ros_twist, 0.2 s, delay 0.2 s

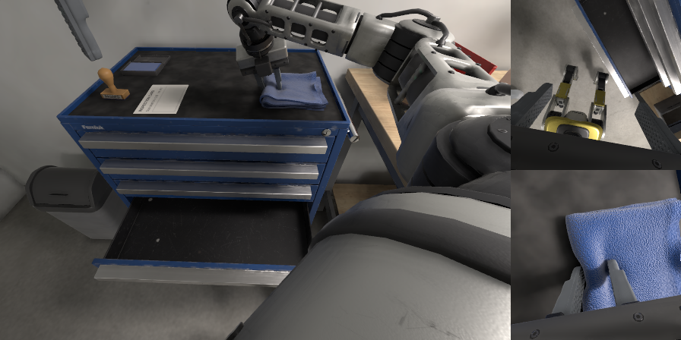R 476 -464 982, 6 -42 -91, -69 -67 27, 32. L 340 -27 1197, 0 0 -100, 0 -100 0, 110. Camera 98 -54 1258, 49 -46 -74, -68 -73 0

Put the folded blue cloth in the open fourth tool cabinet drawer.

right_twist: {linear: {x: -0.016, y: -0.017, z: -0.004}, angular: {x: -0.01, y: 0.00, z: 0.00}}
right_gripper: {position: 0.018}
left_twist: {linear: {x: 0.000, y: 0.000, z: 0.000}, angular: {x: 0.00, y: 0.00, z: 0.00}}
left_gripper: {position: 0.110}
